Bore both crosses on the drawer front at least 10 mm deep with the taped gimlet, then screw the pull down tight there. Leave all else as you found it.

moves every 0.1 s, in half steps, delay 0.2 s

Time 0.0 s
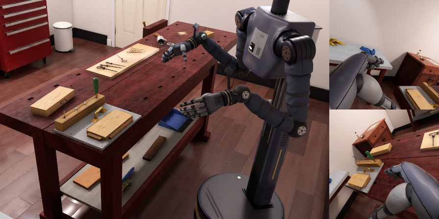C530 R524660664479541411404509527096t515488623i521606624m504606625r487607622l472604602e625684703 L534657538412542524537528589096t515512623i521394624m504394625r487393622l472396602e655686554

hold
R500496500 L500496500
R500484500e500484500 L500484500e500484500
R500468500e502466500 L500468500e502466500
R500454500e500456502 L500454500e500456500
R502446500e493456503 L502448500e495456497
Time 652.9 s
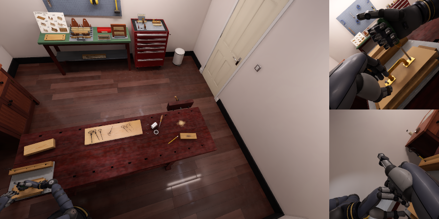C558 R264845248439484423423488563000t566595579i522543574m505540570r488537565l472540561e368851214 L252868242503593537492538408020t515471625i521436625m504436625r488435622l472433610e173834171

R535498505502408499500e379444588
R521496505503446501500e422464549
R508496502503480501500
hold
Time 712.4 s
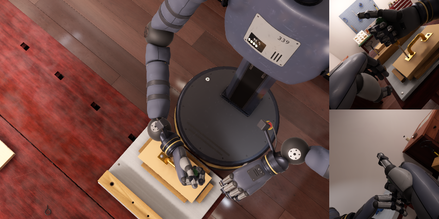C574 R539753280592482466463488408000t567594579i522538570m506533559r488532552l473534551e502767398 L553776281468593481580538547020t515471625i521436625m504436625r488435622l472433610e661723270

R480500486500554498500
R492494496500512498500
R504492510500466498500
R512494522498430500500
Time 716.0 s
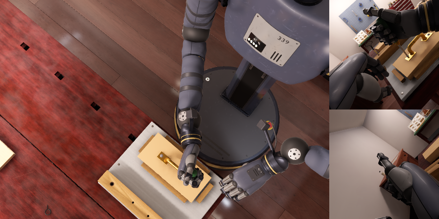C574 R534753274562482424422488439000t567594579i522537570m505533559r488532552l473534551e532773403 L553776281468593481580538547020t515471625i521436625m504436625r488435622l472433610e661723270

R510496528500418500500i500501499m500502501r500501502l500501501
R510500532500410502500i500501499
R508500532500408502500i501502493m500504495r500502496l499502497
R504500532500408502500
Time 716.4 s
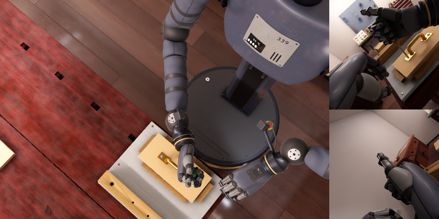C574 R537752278583480448445489417000t567594579i522538571m505533560r488532554l473534552e508769401 L552776281468593481580538547020t515471625i521436625m504436625r488435622l472433610e661723270

R498500534500408502500e435440397
R490500536500408502500
R484500532500410504500
R482500528500412504500
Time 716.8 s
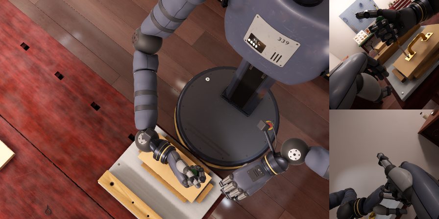C574 R539752287598480510508488401000t567594579i522537570m505533559r488532552l472534551e489758385 L553776280468593481580538547020t515471625i521436625m504436625r488435622l472433610e661723270

R484498520500430502500
R490498510500462502500
hold
hold
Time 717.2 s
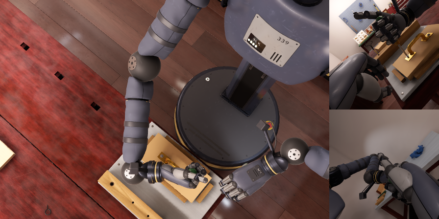C574 R535752295575480563562489422000t567594579i522537570m505533559r488532552l472534551e491746359 L553776280468593481580538547020t515471625i521436625m504436625r488435622l472433610e661723270

R498498502
hold
Ri500502495r500502498
R500502500
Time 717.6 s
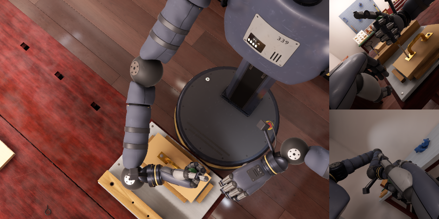C574 R534752296572481567566489426000t567594579i522537570m505533559r488532552l472534551e492744356 L553776281468593481580538547020t515471625i521436625m504436625r488435622l472433610e661723270

R498506502
R498508502
R498512500i500501500m500502501r500501502l500501502
R502512494500514502500
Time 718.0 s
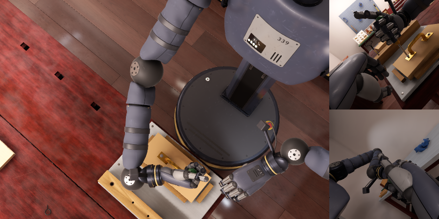C574 R534752296572481567566489426000t567594579i522537570m505533559r488532552l472534551e492744356 L553776280468593481580538547020t515471625i521436625m504436625r488435622l472433610e661723270

R510512484500546500500m500502501e471538576
R514510478500570498500i500501499m500502501r500501501l500501501e475562620
R512510474502584498500i500501492m500504494r500502495l499502496e505576634
R510510468502590496500
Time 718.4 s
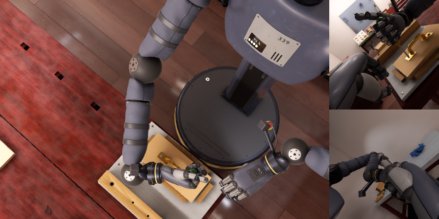C574 R536753294581483556555489417000t567594579i522538572m505533561r488532555l473534554e489747363 L553776280468593481580538547020t515471625i521436625m504436625r488435622l472433610e661723270

R504510464502592496500
R496510462500594496500i500502494
R488510464500594496500
R484508466500592496500
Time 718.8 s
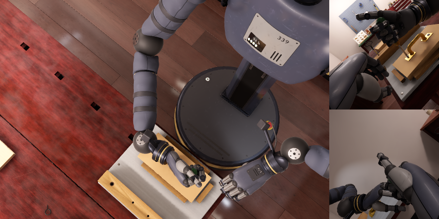C574 R539753286599483498496488401000t568594579i522538570m506533559r488532552l473534551e493761389 L553776281468593481580538547020t515471625i521436625m504436625r488435622l472433610e661723270

R480508468498592496500
R476506472500586498500e704526516
R482502484502554498500e634506503
R492494496500512498500e526500500
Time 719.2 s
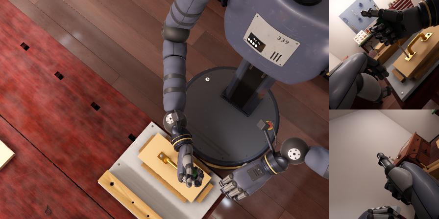C574 R536753276576481438435488425000t568594579i522538570m506533559r488532552l473534551e519772403 L553776281468593481580538547020t515471625i521436625m504436625r488435622l472433610e661723270

R502492510498464498500e398494501
R512494522498430498500i500501500m500502501r500501502l500501501e324478490
R510498530500416500500
R508500532500410502500i500502494m500504496r500502497l499502498
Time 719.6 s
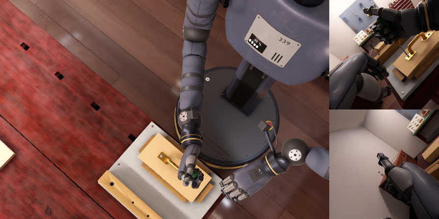C574 R535752274568481429427489432000t568594579i522537570m505533559r488532552l472534551e525772403 L553776280467593481580538547020t515471625i521436625m504436625r488435622l472433610e661723270

R506500532500408502500
R502498534500408502500
R494498534500408502500e443440387
R488500532498408502500e467434372
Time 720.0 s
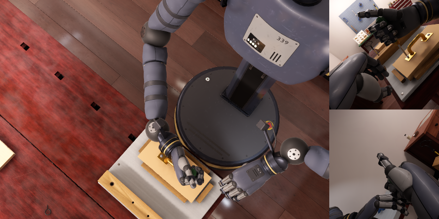C574 R539752283597480484481489402000t567594579i522538571m505533559r488532552l472534551e495763394 L553776280468593481580538547020t515471625i521436625m504436625r488435622l472433610e661723270

R484500528498410502500e495432362
R482498524498416502500e521430360
R486496516498442502500
R494496506498474502500
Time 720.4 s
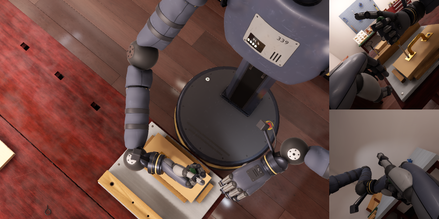C574 R536752293586480546545489411000t567594579i522537570m505533559r488532552l472534551e489751369 L553776281468593481580538547020t515471625i521436625m504436625r488435622l472433610e661723270

hold
R498498502
hold
hold
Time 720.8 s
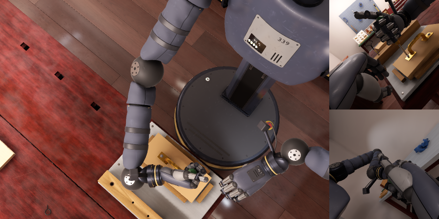C574 R534752295572480567566489426000t567594579i522537570m505533559r488532552l472534551e492744356 L553776280468593481580538547020t515471625i521436625m504436625r488435622l472433610e661723270

R500502500
R500506500
R498510500
R500510498498506502500
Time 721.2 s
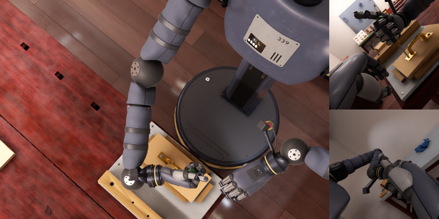C574 R534752295572481567566489426000t567594579i522537570m505533559r488532552l472534551e492744356 L553776280468593481580538547020t515471625i521436625m504436625r488435622l472433610e661723270

R508512490500532502500
R514512480500562500500
R512510474500580498500e483562628
R508510468500588498500
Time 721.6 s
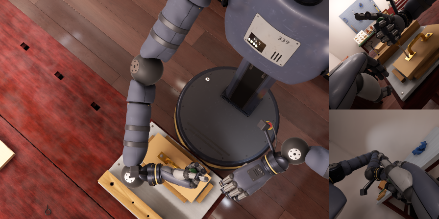C574 R535753295578482560559489420000t568594579i522538570m506533559r488532552l472534551e491747360 L553776281468593481580538547020t515471625i521436625m504436625r488435622l472433610e661723270

R504510464500590498500
R500510464500592498500
R492510464500594498500
R486508464500594498500e613554573
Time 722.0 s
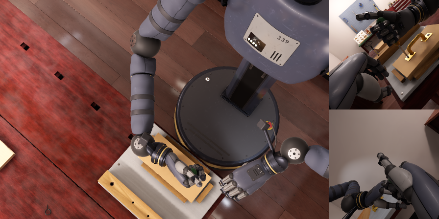C574 R539753287598482505503488401000t568594579i522538570m506533559r488532552l472534551e491759386 L553776281468593481580538547020t515471625i521436625m504436625r488435622l472433610e661723270

R480508466498592498500e655550552
R476508470498592498500e712540526
R478502480500568498500e678518508
R488494492e580502499
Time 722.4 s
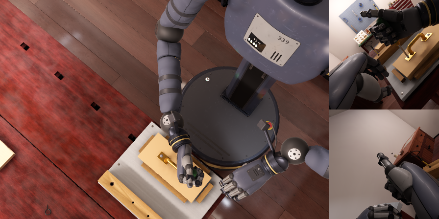C574 R537753277580481443440488421000t568594579i522538570m506533559r488532552l472534551e513770402 L553776281468593481580538547020t515471625i521436625m504436625r488435622l472433610e661723270

R500490504498482498500e442496501
R510490518498440498500e338482496
R512498528500418502500e310462478
R510502532500412502500e336448456
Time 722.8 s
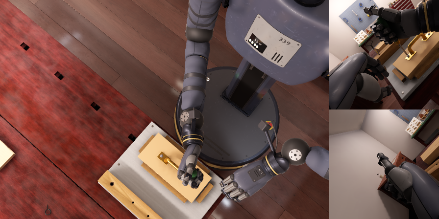C574 R535752274564481426424489436000t568594579i522537570m505533559r488532552l472534551e528773403 L553776280467593481580538547020t515471625i521436625m504436625r488435622l472433610e661723270

R508502532500410502500
R504500532500408504500
R496500534500406504500
R490500534500406502500
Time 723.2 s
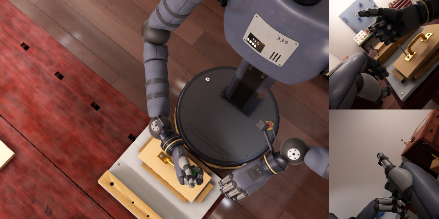C574 R538752282595480477474488404000t568594579i522537570m505533559r488532552l472534551e495764395 L553776281468593481580538547020t515471625i521436625m504436625r488435622l472433610e661723270

R486500532502410502500e501446370
R484500528500414502500e521438362
R486500522500430502500e527440382
R492498512500462502500
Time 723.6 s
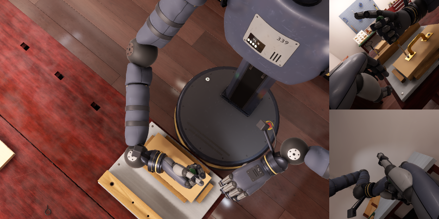C574 R536752292589481541539488409000t568594579i522537570m505533559r488532552l472534551e488752372 L553776280468593481580538547020t515471625i521436625m504436625r488435622l472433610e661723270

R496498506
hold
Rr500502498
hold
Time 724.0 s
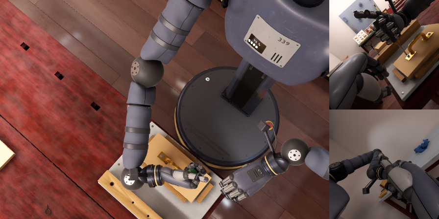C574 R534752295572481566566489425000t568594579i522537570m505533559r488532552l472534551e492745356 L553776280468593481580538547020t515471625i521436625m504436625r488435622l472433610e661723270

hold
R504500496
hold
hold
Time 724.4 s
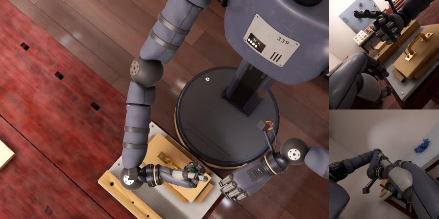C574 R534752295572481567566489426000t568594579i522537570m505533559r488532552l472534551e492744356 L553776280468593481580538547020t515471625i521436625m504436625r488435622l472433610e661723270

hold
hold
R502502502
R502504504
R500506504
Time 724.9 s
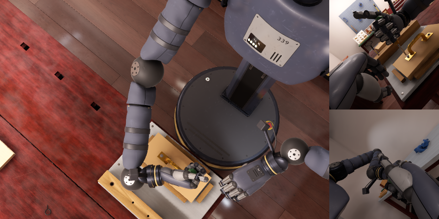C574 R534752295572481567566489426000t568594579i522537570m505533559r488532552l472534551e492744356 L553776280468593481580538547020t515471625i521436625m504436625r488435622l472433610e661723270

R500506502
R500508500i500501500m500502501r500501502l500501502
R500510498500504500500
R508512488500532500500m500502501
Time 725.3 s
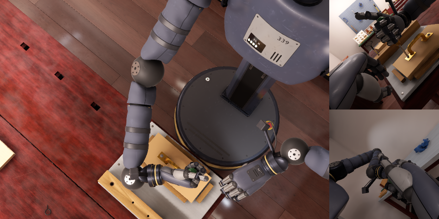C574 R534753296572481567566489426000t568594579i522537570m505533559r488532552l472534551e492745356 L553776280468593481580538547020t515471625i521436625m504436625r488435622l472433610e661723270

R514512480502562500500i500501499m500502501r500501501l500501501
R514510476502580498500i501501492m500504494r500502495l499502496
R510510470502588496500e509566630
R506508464502592494500e531560622
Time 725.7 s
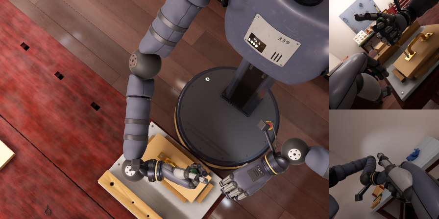C574 R537753293585484549548489413000t568594579i522538573m506533561r488532555l473534553e489750367 L553776281468593481580538547020t515471625i521436625m504436625r488435622l472433610e661723270

R500510462502592494500i500502494e557556609
R492510462500592496500e583554591
R486508464500594496500
R482508466500594496500
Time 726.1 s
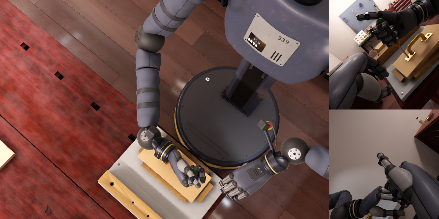C574 R539753284598483488486488402000t568594579i522538570m506533558r488532552l473534551e494763392 L553776281468593481580538547020t515471625i521436625m504436625r488435622l472433610e661723270

R478508470498592496500
R480502480500566498500
R488494492502530498500
R500490504498484496500
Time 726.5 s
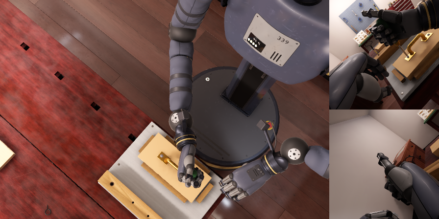C574 R536753275569481430428488432000t568594579i522538570m506533558r488532551l473534550e525772403 L553776281468593481580538547020t515471625i521436625m504436625r488435622l472433610e661723270

R510490518496442496500i500501500m500502501r500501502l500501502
R510496528498420498500i500501499e304464478
R510500532500412502500i500502494m500504496r500502497l499502498e328448456
R508500532502408502500e373444435
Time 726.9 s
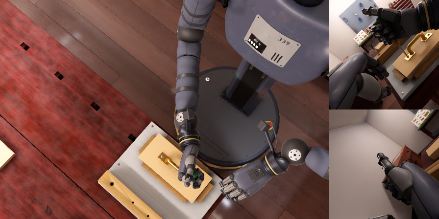C574 R536752275574480435433489427000t568594579i522538571m506533559r488532552l473534551e520772403 L553776280468593481580538547020t515471625i521436625m504436625r488435622l472433610e661723270

R504502534502408502500e411444417
R496500534500408502500l500502498e437442399
R490500536500408502500
R484500532500410502500
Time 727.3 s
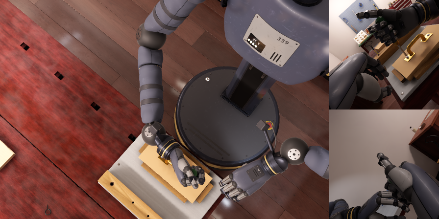C574 R539752284598480494491489401000t568594579i522538571m506533558r488532552l472534551e492761390 L553776280468593481580538547020t515471625i521436625m504436625r488435622l472433610e661723270

R482500528500412502500
R484498522498430502500
R490496512498462502500
hold
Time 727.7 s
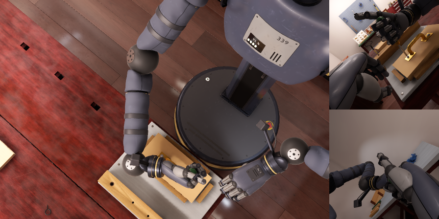C574 R536752294582480554553489416000t568594579i522538570m506533558r488532552l473534550e489749364 L553776281468593481580538547020t515471625i521436625m504436625r488435622l472433610e661723270

hold
Rr500502498
hold
R502502498
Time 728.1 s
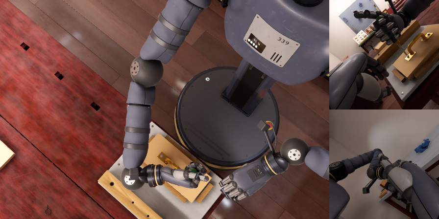C574 R534752296572481567566488426000t568594579i522538570m506533558r488532552l473534550e492745356 L553776280468593481580538547020t515471625i521436625m504436625r488435622l472433610e661723270

R502504498
R500508500
R500510502
R500512498500504500500i500501500m500502501r500501502l500501502
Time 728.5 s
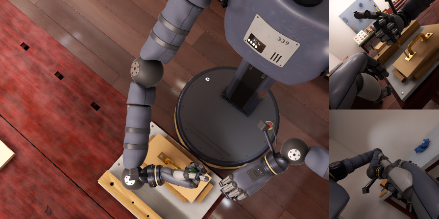C574 R534752295572481567566488426000t568594579i522538570m506533558r488532552l473534550e492744356 L553776280468593481580538547020t515471625i521436625m504436625r488435622l472433610e661723270

R506512488502528502500
R514512480502560500500e469550602
R514510476502578498500i500501499m499502501r500501501l499501501e487570630
R510510472502588496500i501501492m499504494r500502495l499502496e519576634
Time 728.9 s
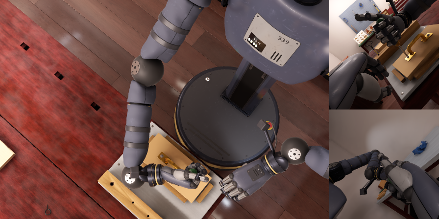C574 R535753294577482561560489421000t568594579i522538572m506533560r488532554l473534552e491746359 L553776280468593481580538547020t515471625i521436625m504436625r488435622l472433610e661723270

R506510466502592496500
R502510462502592496500
R494508462500594496500
R486508464500594496500m500504497
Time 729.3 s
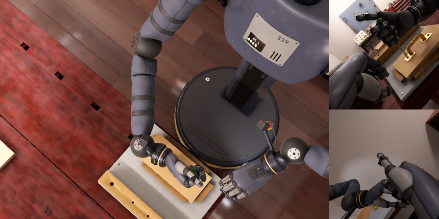C574 R539753287598483506504488401000t568594579i522538571m505533559r488532552l473534551e492760386 L553776281468593481580538547020t515471625i521436625m504436625r488435622l472433610e661723270

R480508468500590496500
R478508472498588498500
R480504480500572498500
R486498490502538498500
